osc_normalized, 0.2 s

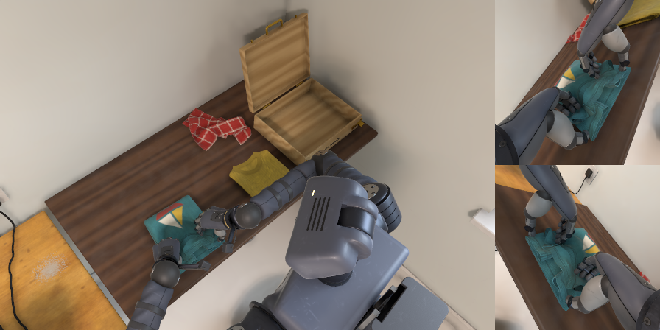R 431 -18 20, 5 2 -100, 93 36 5, 45, tips 15 17 125, 21 77 126, 4 77 125, -12 78 122, -28 80 109. L 450 112 19, 5 -4 -100, -79 61 -7, 46, tips 15 -16 124, 21 -77 125, 4 -77 125, -12 -78 122, -28 -79 110. Base. Camera -22 365 1266, 36 -44 -82, -73 -68 4

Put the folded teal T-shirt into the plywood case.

[0.012, -0.001, -0.001, 0.000, 0.000, 0.000, 0.29, 0.000, 0.038, 0.000, 0.000, -0.041, 0.000, -0.001, -0.045, -0.007, 0.000, -0.029, 0.000, 0.000, -0.032, 0.000, 0.011, -0.003, -0.001, 0.000, 0.000, 0.000, 0.23, -0.001, -0.031, 0.000, 0.000, 0.031, -0.001, -0.006, 0.043, -0.006, 0.000, 0.027, 0.000, 0.000, 0.027, 0.000, 0.000, 0.000, 0.000]
